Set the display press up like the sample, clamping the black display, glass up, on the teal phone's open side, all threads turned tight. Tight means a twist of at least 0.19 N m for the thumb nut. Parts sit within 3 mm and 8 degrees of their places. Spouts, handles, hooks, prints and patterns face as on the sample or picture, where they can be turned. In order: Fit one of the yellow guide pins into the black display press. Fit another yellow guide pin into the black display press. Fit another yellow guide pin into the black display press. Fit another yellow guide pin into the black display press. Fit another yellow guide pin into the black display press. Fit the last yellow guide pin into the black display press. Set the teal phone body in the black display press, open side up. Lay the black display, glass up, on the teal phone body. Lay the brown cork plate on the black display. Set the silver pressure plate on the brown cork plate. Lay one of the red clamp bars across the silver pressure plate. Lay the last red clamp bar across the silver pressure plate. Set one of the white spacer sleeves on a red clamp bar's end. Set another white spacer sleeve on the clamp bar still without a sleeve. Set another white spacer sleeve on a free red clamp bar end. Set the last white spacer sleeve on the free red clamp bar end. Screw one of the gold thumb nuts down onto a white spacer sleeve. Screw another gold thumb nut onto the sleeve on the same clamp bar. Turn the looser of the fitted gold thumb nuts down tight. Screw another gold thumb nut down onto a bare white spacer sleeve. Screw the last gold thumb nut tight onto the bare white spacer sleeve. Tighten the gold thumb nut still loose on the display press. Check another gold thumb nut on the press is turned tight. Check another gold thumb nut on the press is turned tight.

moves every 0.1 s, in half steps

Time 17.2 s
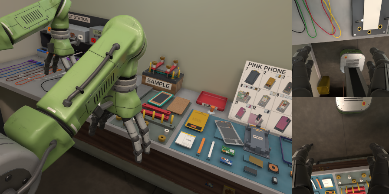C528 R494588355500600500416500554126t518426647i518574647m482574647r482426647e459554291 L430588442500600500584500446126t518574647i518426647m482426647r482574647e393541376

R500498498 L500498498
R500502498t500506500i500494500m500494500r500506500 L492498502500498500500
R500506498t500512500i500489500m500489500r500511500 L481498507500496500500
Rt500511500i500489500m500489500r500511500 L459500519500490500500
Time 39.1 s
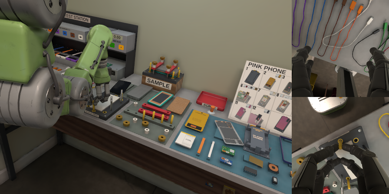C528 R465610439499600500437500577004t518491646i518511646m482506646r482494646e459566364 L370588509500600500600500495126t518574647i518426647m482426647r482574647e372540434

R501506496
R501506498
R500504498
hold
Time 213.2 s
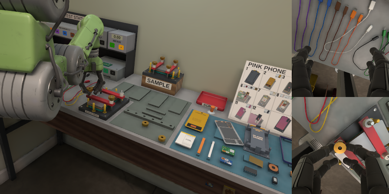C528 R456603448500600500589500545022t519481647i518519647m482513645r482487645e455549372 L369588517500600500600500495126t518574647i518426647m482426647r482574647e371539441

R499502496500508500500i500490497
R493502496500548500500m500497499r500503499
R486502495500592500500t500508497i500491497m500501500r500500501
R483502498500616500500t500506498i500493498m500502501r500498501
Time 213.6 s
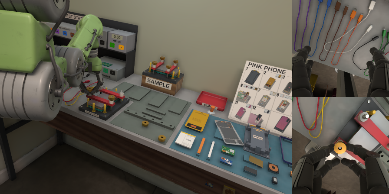C528 R454604448500600500599500515021t518481647i518518646m482509643r482491644e455550371 L369588517500600500600500495126t518574647i518426647m482426647r482574647e371539441

R482500501500620500500i500494498m500503501r500497501
R483500504500620500500m500503501
R485502508500620500500t500505499r500498501
R488500511500620500500t500506498i500492498m500499500r500500499
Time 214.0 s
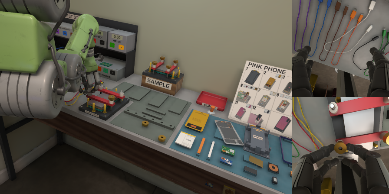C528 R451604449500600500576500435022t518482647i518519646m482512644r482488645e454555373 L369588517500600500600500495126t518574647i518426647m482426647r482574647e371539441

R491500515500622500500t500507498i500489497m500497499r500503499
R496500516500620500500i500490497r500503499
R498500517502618500500r500501500
R502500516502620500500t501505498i500491497m500501500r500499500
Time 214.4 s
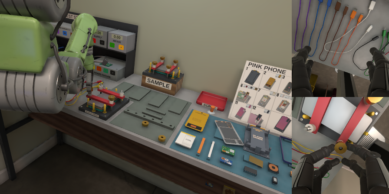C528 R449604453500600500500500400021t518483646i518520647m482510644r482491644e453558377 L369588517500600500600500495126t518574647i518426647m482426647r482574647e371539441

R506500515500620500500t501504499i500492498m500503501r500497501
R512500514500620500500t501503499i500494498m500504501r500496501
R513500511500620500500m500503501r500497501
R517500508502620500500i500493498r500499500
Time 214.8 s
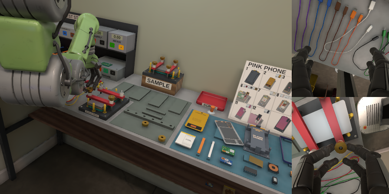C528 R451604456501600500424500435022t518482647i518520646m482513644r482487645e453561381 L369588517500600500600500495126t518574647i518426647m482426647r482574647e371539441

R518500506502618500500t500506498i500489497m500497499r500503499
R519500501500618500500t500508497i500486496m500494498r500506498
R520500497500618502500i500485496m500493498r500506498
R519500493502618500500i500487496m500496499
